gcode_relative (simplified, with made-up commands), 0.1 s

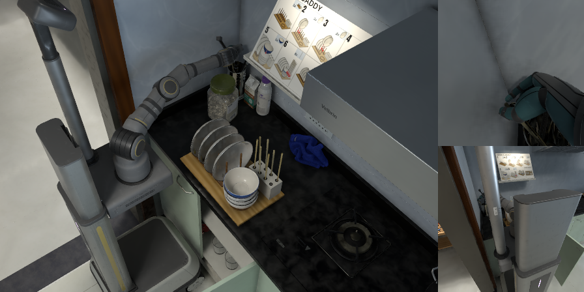R 740 278 1039, 16 83 -53, 97 -23 -7, 6, tips 12 26 104, 13 52 106, 6 37 63. Base. Camera -284 -1025 2323, 38 51 -77, 81 -59 0

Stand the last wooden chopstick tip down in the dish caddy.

G91 G1 X-1.8 Y0.1 Z-0.7 A0.0 B0.0 C0.0 S6.3
